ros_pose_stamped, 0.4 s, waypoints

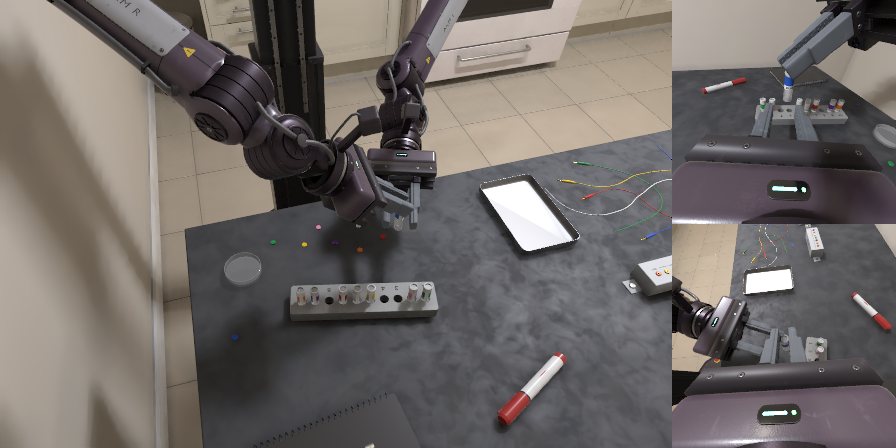R 515 48 156, 1 77 -64, 100 -2 0, 13. L 494 61 95, 92 -34 -20, -34 -94 0, 30. Camera 944 -160 642, -64 17 -75, 27 96 -1
right_pose: {position: {x: 0.5150, y: 0.0483, z: 0.1556}, orientation: {x: -0.648, y: -0.633, z: -0.302, w: 0.297}}
right_gripper: {position: 0.0125}
left_pose: {position: {x: 0.4942, y: 0.0606, z: 0.0948}, orientation: {x: 0.764, y: -0.137, z: 0.622, w: 0.109}}
left_gripper: {position: 0.0303}

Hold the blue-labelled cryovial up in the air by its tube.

right_pose: {position: {x: 0.4986, y: 0.0573, z: 0.1273}, orientation: {x: -0.639, y: -0.642, z: -0.298, w: 0.302}}
right_gripper: {position: 0.0078}
left_pose: {position: {x: 0.4946, y: 0.0605, z: 0.0946}, orientation: {x: 0.764, y: -0.137, z: 0.621, w: 0.109}}
